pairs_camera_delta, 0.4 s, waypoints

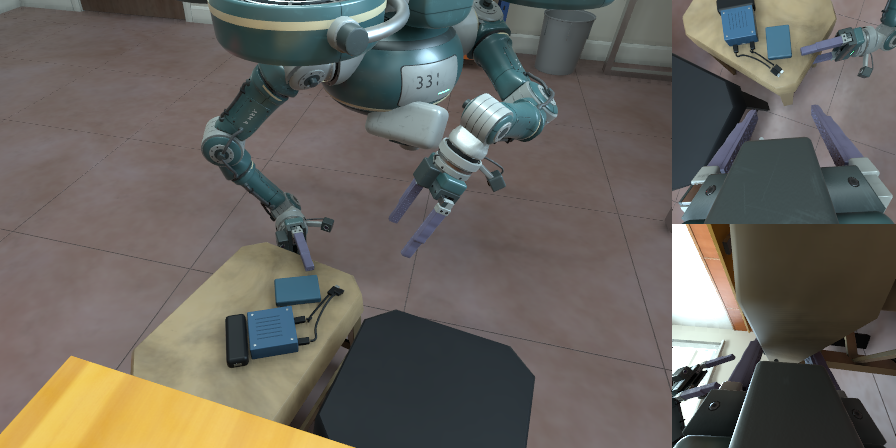R -53 102 933, 28 61 -74, 0 78 63, 50. L 112 14 811, -47 73 51, -14 -62 77, 80. Camera 940, 0 -78 -63

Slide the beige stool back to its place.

R: position x=-28 y=+24 z=-29 rotation rx=+0.0 ry=-0.5 rz=-0.4 grip=-10 | L: position x=-1 y=+0 z=-1
